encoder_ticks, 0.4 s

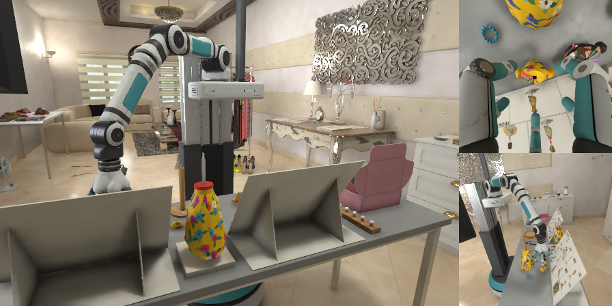R joints 47 79 61 1 36 -62, 510 -483 111, 5 -4 -100, 97 25 4, 100, tips 0 -58 146, 55 -18 146, 34 47 147, -34 47 146, -55 -17 146. Torso joints 878. Base. Camera 1306 -432 493, -90 37 -24, 38 93 1
2585,2946,2747,2055,2457,1345,100,0,-58,146,55,-18,146,34,47,147,-34,47,146,-55,-17,146,878,0,0,2048

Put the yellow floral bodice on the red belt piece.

2588,2993,2664,2051,2533,1326,100,0,-58,146,55,-18,146,34,47,147,-34,46,146,-55,-17,146,878,0,0,2048
